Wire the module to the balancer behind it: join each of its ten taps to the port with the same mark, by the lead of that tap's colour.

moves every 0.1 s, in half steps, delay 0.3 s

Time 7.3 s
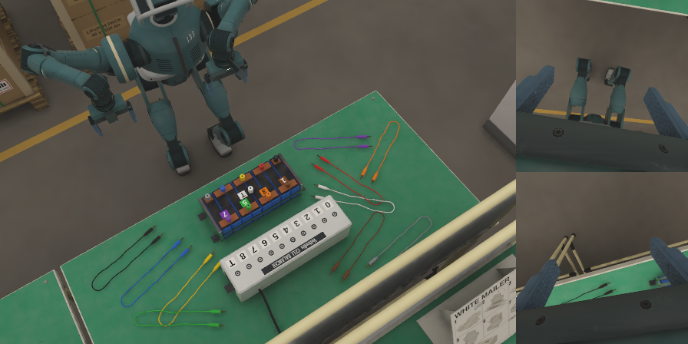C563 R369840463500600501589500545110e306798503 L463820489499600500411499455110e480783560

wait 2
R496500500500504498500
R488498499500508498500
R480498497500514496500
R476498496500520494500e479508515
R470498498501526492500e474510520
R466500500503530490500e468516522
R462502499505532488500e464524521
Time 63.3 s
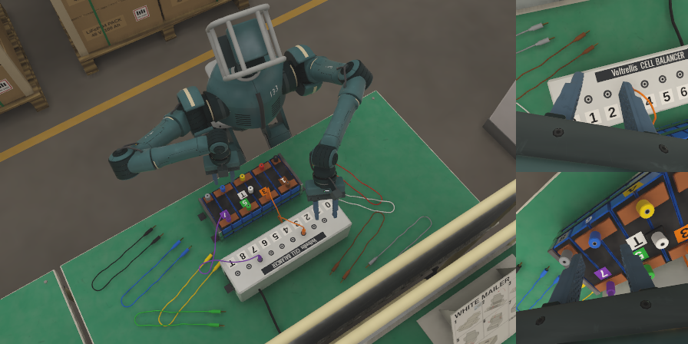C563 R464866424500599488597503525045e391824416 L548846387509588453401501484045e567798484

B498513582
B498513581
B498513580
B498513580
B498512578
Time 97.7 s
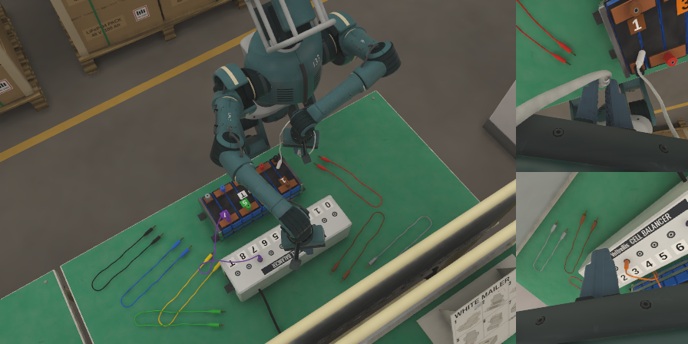C563 R526833351521598499402521496000e468789410 L521851444498599514400497507011e581779479

hold
hold
hold
hold
hold
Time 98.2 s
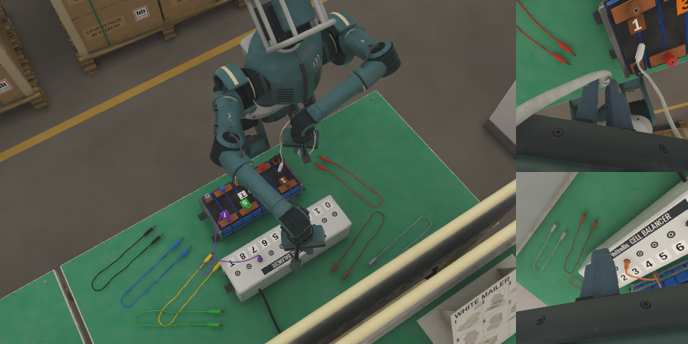C563 R526833351521598499402521496000e468789410 L521851444498599514400497507011e581779479

hold
hold
hold
hold
hold
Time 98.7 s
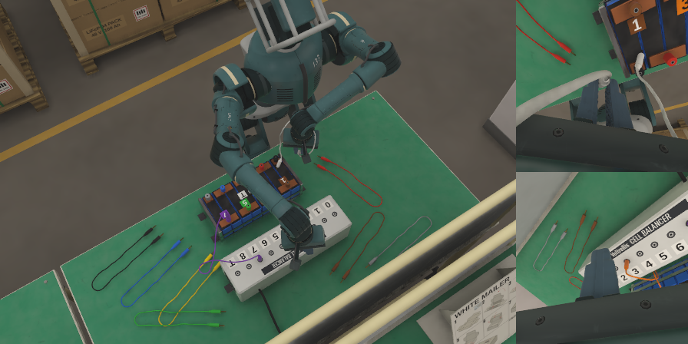C563 R526833351521598499402521496000e468789410 L521851444498599514400497507011e581779479

hold
hold
hold
hold
hold
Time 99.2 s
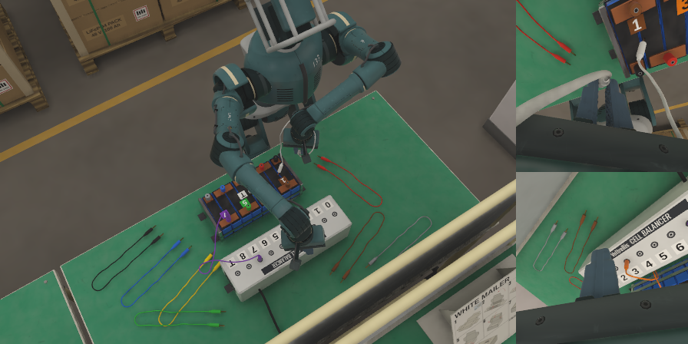C563 R526833351521598499402521496000e468789410 L521851444498599514400497507011e581779479

hold
hold
hold
hold
hold
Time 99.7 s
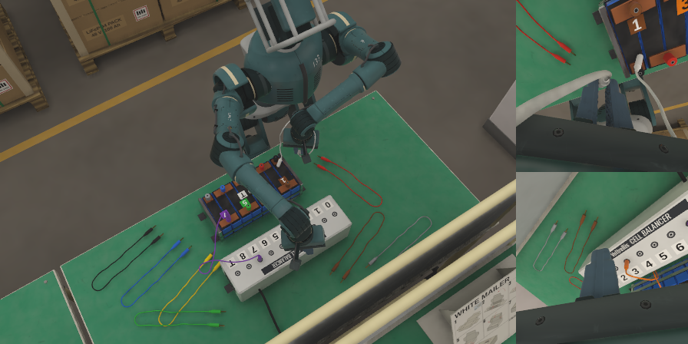C563 R526833351521598499402521496000e468789410 L521851444498599514400497507011e581779479

hold
hold
hold
hold
hold
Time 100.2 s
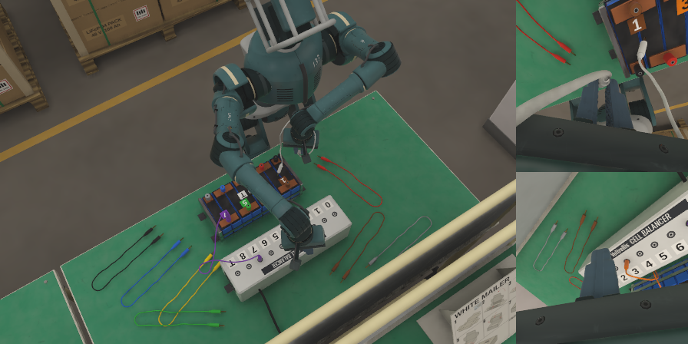C563 R526833351521598499402521496000e468789410 L521851444498599514400497507011e581779479

hold
hold
hold
hold
hold
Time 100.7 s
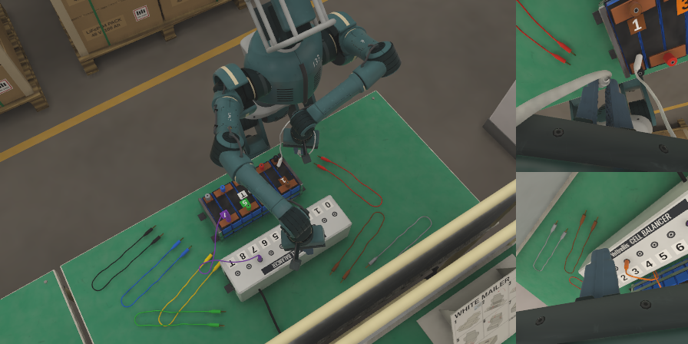C563 R526833351521598499402521496000e468789410 L521851444498599514400497507011e581779479

hold
hold
hold
hold
hold
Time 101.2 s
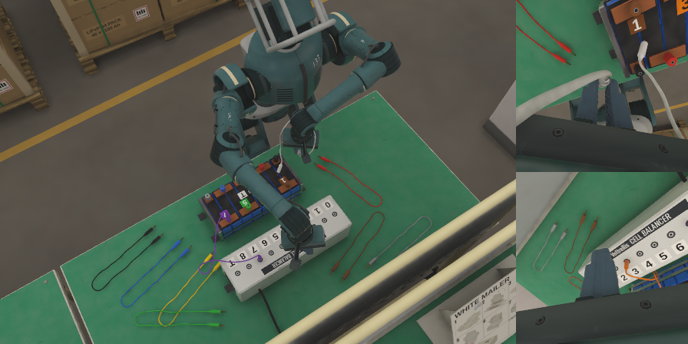C563 R526833351521598499402521496000e468789410 L521851444498599514400497507011e581779479

hold
hold
hold
hold
hold
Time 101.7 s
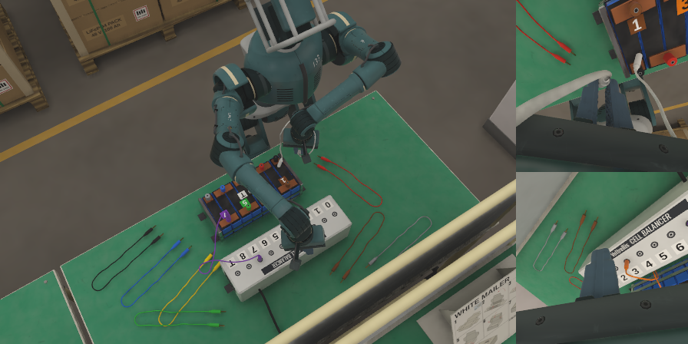C563 R526833351521598499402521496000e468789410 L521851444498599514400497507011e581779479

hold
hold
hold
hold
hold
